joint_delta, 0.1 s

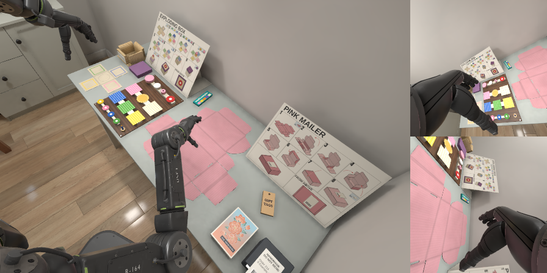R joints 27 29 -34 97 1 -59 1, 618 -218 198, 40 -45 -80, 86 49 15, 81, tips 13 -10 103, 18 89 104, 3 90 105, -11 90 102, -24 88 86. L joints 129 36 -114 104 86 -68 68, 552 118 486, 0 0 -100, -100 0 0, 81, tips 13 10 103, 18 -89 104, 3 -90 105, -11 -90 102, -24 -88 86. Torso joints 862. Base. Camera 195 -419 858, 53 20 -82, 43 -90 5

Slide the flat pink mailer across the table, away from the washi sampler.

R415415636502577377650500t500500500i500500500m500500500r500500500l500500500
